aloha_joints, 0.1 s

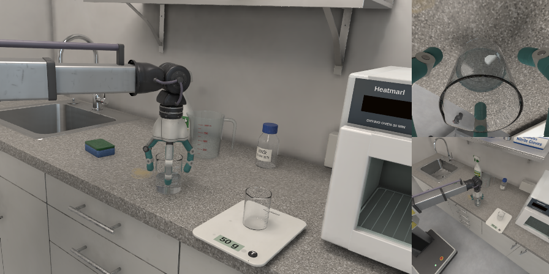R joints -66 166 151 0 -90 55, 357 691 54, 0 0 -100, 98 20 0, 95, tips 0 -56 146, 48 28 146, -48 28 146. Torso joints 730. Camera 951 24 420, -56 78 -29, 80 60 7
[-1.152, 0.166, 0.151, 0.001, -1.575, 0.952, 0.67, 0.000, -0.056, 0.146, 0.048, 0.028, 0.146, -0.048, 0.028, 0.146, 0.730]

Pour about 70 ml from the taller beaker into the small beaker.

[-1.152, 0.166, 0.151, 0.001, -1.575, 0.952, 0.62, 0.000, -0.051, 0.146, 0.044, 0.025, 0.146, -0.044, 0.025, 0.146, 0.730]
